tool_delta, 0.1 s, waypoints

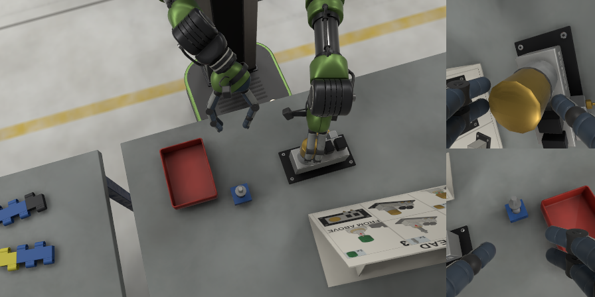R -30 833 363, 1 79 -62, -100 0 -1, 47, tips 0 -33 145, 12 32 147, -12 32 147. L 168 908 324, -4 92 -38, 10 38 92, 58, tips 0 38 145, 12 -37 147, -12 -37 147. Base. Camera 1044, -6 94 34, 100 6 0

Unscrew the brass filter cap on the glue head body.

R500501500501499499499t500499500i500500500m500500500 L498500500499537591499t500500500i500500500m500500500 B500500500
